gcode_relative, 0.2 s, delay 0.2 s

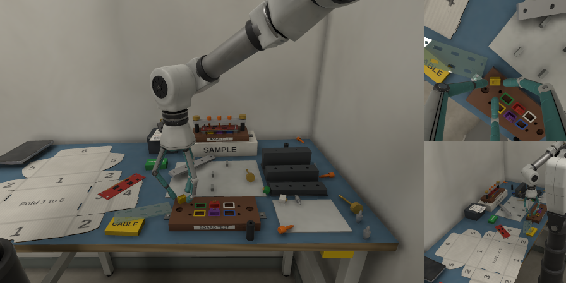R 293 -290 50, -1 0 -100, 25 -97 0, 35, tips 0 -24 199, 21 12 199, -21 12 200. Base. Camera -220 -435 435, 91 11 -41, 10 -99 -4

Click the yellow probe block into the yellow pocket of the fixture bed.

G91 G1 X-0.1 Y-0.3 Z-1.1 A-0.1 B-0.2 C0.0 S35.2
